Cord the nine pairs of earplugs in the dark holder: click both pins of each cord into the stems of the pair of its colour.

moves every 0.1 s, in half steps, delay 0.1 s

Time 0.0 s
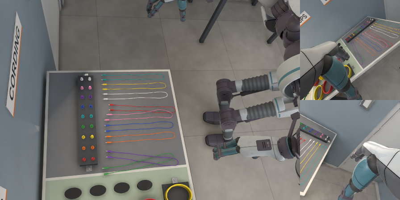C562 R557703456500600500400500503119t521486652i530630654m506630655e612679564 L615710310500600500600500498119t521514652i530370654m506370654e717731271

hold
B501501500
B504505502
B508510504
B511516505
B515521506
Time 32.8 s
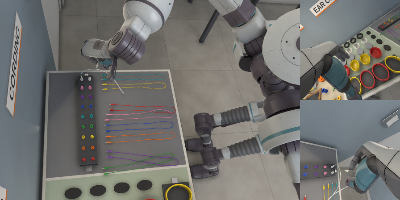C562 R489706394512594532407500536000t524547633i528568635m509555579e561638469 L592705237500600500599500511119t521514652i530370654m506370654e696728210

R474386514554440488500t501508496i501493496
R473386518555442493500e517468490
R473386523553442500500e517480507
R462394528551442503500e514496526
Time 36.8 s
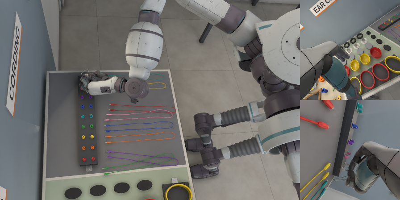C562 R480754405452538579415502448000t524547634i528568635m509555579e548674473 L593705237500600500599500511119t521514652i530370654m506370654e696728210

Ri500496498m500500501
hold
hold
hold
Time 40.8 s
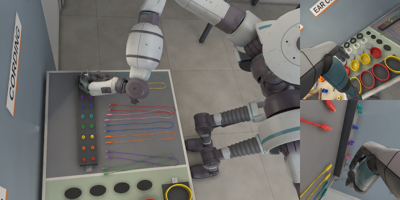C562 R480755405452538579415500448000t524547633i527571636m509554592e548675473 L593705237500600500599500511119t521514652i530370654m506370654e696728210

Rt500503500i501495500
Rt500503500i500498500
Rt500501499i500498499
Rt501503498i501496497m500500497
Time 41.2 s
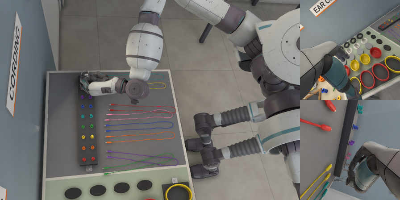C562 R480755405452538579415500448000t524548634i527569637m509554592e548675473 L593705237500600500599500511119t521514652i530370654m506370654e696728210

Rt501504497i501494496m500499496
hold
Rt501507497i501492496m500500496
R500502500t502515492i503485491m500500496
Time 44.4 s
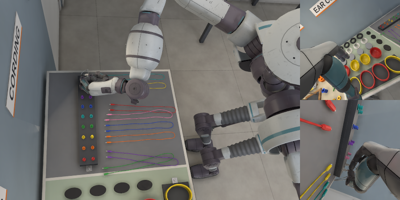C562 R480755405452538579415500448000t524548633i527573635m509554593e548675473 L592705237500600500599500511119t521514652i530370654m506370654e696728210

Rt500503500
Rt500500499i500498499
Rt500501498i501495498m500500498
Rt500503498i501493498m500499496
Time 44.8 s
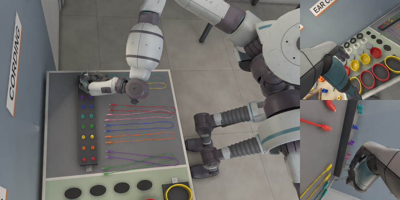C562 R480755405452538579415500448000t524550633i527572635m509554592e548675473 L593705237500600500599500511119t521514652i530370654m506370654e696728210

Ri501495498
Rt501504498m500500496
Rt501505498m500500496
R500502500t501507497i501493497m500500496
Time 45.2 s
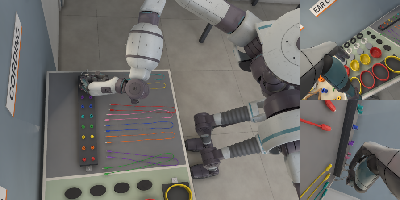C562 R480755405452538579415500448000t524549633i527571635m509554587e548675473 L593705237500600500599500511119t521514652i530370654m506370654e696728210

R500504500t502515492i503486492m500500496
R503508499t504524485i505478485m500500496
R503516499t505525483i505476483
R502522501t505525483i504474482m500501497
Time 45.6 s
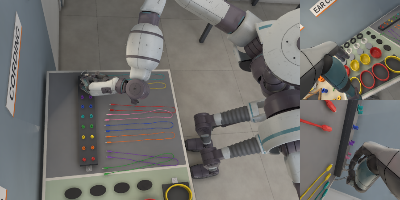C562 R481756405452538579415500448000t523551632i527571636m509554582e548675472 L593705237499600500599500511119t521514652i530370654m506370654e696728210

R502526501
R502528501m500501498
R501526503m500501498
hold
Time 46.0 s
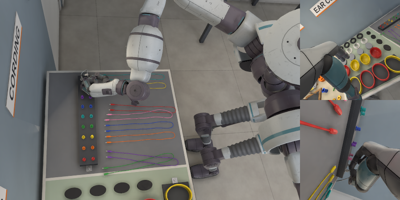C562 R481758404451538579415499448000t521558627i527572637m509555580e547677472 L593705237499600500599500511119t521514652i530370654m506370654e696728210

Rt508517491i506473480
Rt508519489
Ri506474481
Rt508520487
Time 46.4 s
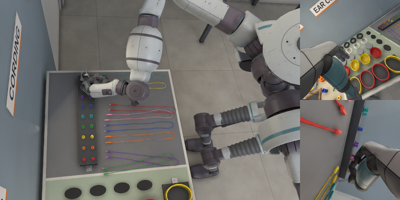C562 R481759405451538579415499448000t521556630i527569636m509556579e547677472 L593705237500600500599500511119t521514652i530370654m506370654e696728210

R500504500t507519488i505476483
R501496498501500498500t507516491i505479486m500500499
R501492498t506512494i504483489m500501498
Rt505509496i503486491m500501497
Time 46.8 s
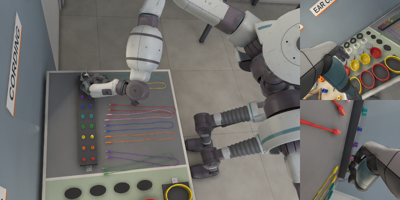C562 R481758404451538578415499448000t521556630i527569636m509556578e548677472 L592705237500600500599500511119t521514652i530370654m506370654e696728210

Rt504504498i502491494m500501497
Rt503500500i501495496m500501497
Rt503496502i501499499m500501499
Rm500499503
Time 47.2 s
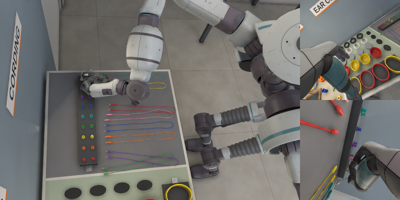C562 R481758404451538579415500448000t523553630i528569636m509557575e548677472 L592705237500600500599500511119t521514652i530370654m506370654e696728210

Rm500498507
Rm500498507
Rm500499506
Rm500499504
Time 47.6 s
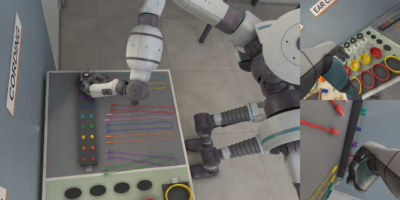C562 R481758404451538579415500448000t524552632i528569636m509555582e548677472 L593705237500600500599500511119t521514652i530370654m506370654e696728210

hold
Ri500499499
Rm500500501
hold
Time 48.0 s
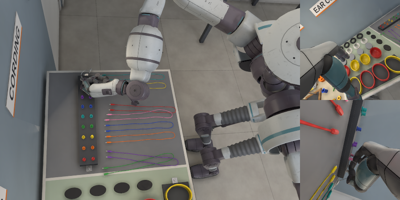C562 R481758404451538579415500448000t524552632i528569636m509554585e548677472 L593705237500600500599500511119t521514652i530370654m506370654e696728210

hold
hold
hold
hold
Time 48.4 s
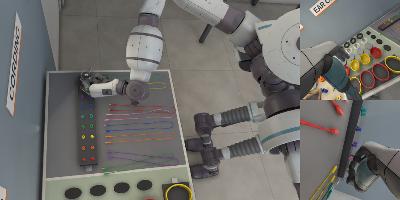C562 R481758404451538579415500448000t524552632i528569636m509555585e548677472 L593705237500600500599500511119t521514652i530370654m506370654e696728210

Rt500501500
hold
hold
Ri500498499
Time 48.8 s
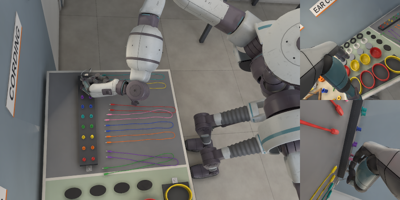C562 R481758404451538579415500448000t524552631i528569636m509555585e548677472 L593705237500600500599500511119t521514652i530370654m506370654e696728210

hold
R501496498
R503482495t500498501i500500499m500500503
R506468494495502497500t500495502i500502500m500500506
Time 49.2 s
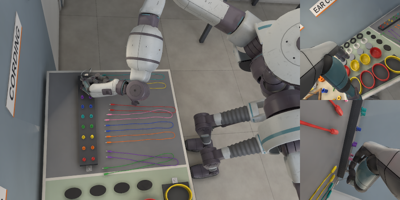C562 R481757404451538579415500448000t524552632i528569636m509554586e548676472 L592705237500600500599500511119t521514652i530370654m506370654e696728210

R507456500484508492500t500492502i499504500m499500507
R506454509472514484500t501495501i500502500
R504456519457520478500t500495500i499503500
R502464530446524473500i500501500m500500501
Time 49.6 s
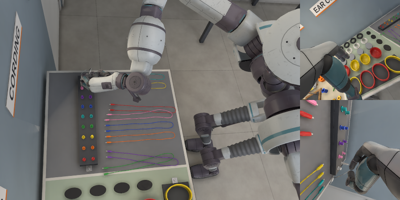C562 R483748405463557574410499455000t524545633i527572636m508554592e552672480 L593705237500600500599500511119t521514652i530370654m506370654e696728210

R501472542434528473500t500497500i499502500
R499478545429530474500
R498486547426532477500
R496496545426532481500i500501500
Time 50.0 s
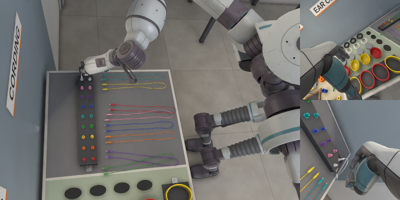C562 R484745412489590542403499475001t524543633i527574636m508554593e564677500 L593705237499600500599501511119t521514652i530370654m506370654e696728210

R494506544425532486500e571548591
R493514543425530490500t500499500e578546588
R494522542423530496500
R493532539423532499500
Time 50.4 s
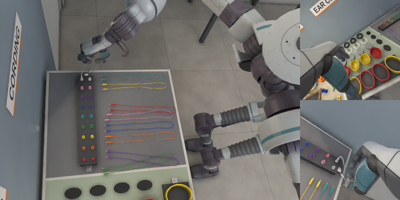C562 R483747419500600491400499498002t524542633i527574636m508554593e579687518 L593705237499600500599500511119t521514652i530370654m506370654e696728210

R494536534428530503500
R494542530437526504500
R496550524450520507500
R499554516464514507500
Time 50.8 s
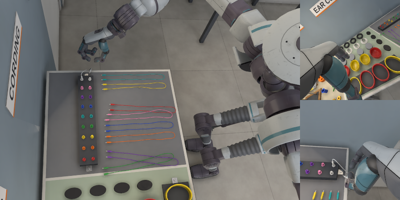C562 R482754423492586449401500517002t524542633i527574636m508554593e593698529 L593705237499600500599501511119t521514652i530370654m506370654e696728210

R501550506481508504500e518522509
R500538500e505508503
R500520500
R502510501500500500500
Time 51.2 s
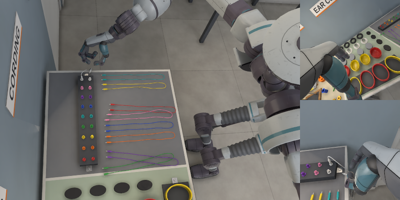C562 R481762424488581443402500520002t524542633i527574636m508554593e595701530 L592705237500600500599500511119t521514652i530370654m506370654e696728210

hold
hold
R498502492
R494504484
